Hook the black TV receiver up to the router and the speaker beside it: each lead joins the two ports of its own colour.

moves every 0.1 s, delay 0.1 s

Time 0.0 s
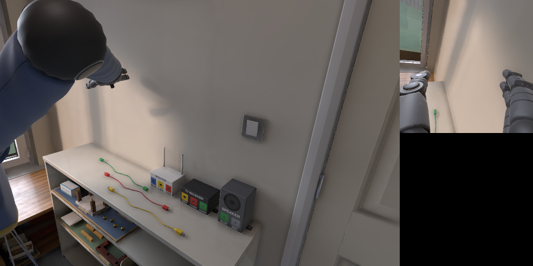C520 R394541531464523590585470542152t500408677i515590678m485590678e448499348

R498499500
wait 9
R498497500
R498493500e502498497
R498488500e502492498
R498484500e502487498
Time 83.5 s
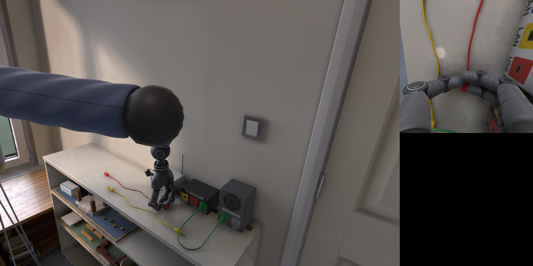C520 R472662458506600501552496586000t500483658i515497652m485512661e479531359

Rt500522486m500474485
Rt500523485i500493497
Ri500492496m500472483
hold
Rt500524484
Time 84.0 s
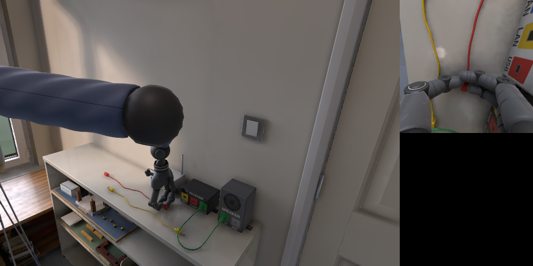C520 R472662457506600501552496585000t500484659i515496654m485512661e479531359

hold
hold
R499492500500499500500
R499485500500496500500
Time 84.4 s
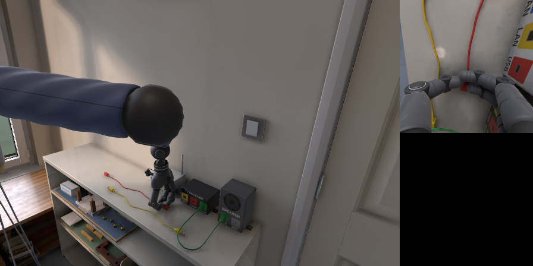C520 R472661457506600501552496585000t500484659i515495654m485512662e479531359

R498484500500490500500t500524483i500491494m500470481
R497488499500484500500e499493495
R497494498500479500500
R498497498500476499500
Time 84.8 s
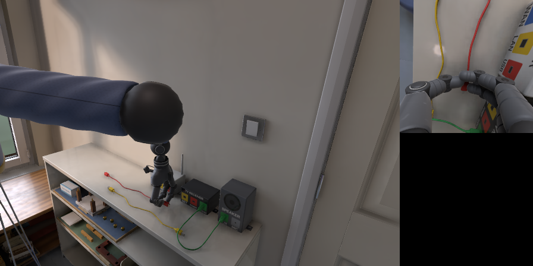C520 R472656457505600502539496592000t500484660i515495655m485512663e479528357

R498499498500475500500t500525482m500470479
R498499498500475500500
R498500498500475500500e499498495
R498500498500476501500
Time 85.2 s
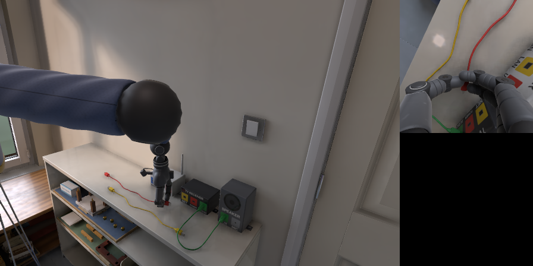C520 R472656457505600504504496600000t500484660i515495655m485512663e478528355

R498503499499479501500
R498508499499483501500
R498512500500489500500
R499512499500495500500
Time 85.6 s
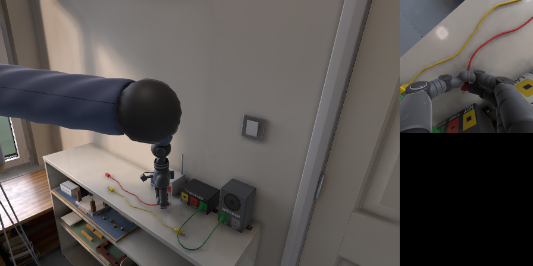C520 R471658456502600504472497596000t500484660i515495655m485512663e478528355

R499507499
hold
hold
R499499500
